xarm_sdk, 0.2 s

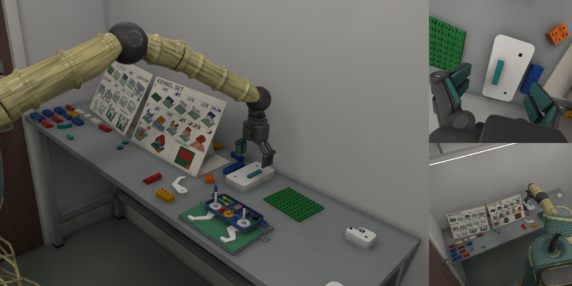R 986 -158 87, 0 -1 -100, -24 97 -1, 112. Base. Camera 170 -1220 781, 47 77 -43, 86 -51 3
arm.set_servo_cartesian([986.1, -158.3, 87.4, -179.6, 0.0, -166.3])
arm.set_gripper_position(847)
base.move(0.0, 0.0, 0.0)

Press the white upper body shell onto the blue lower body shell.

arm.set_servo_cartesian([987.0, -159.1, 85.0, -179.6, 0.0, -166.3])
arm.set_gripper_position(649)
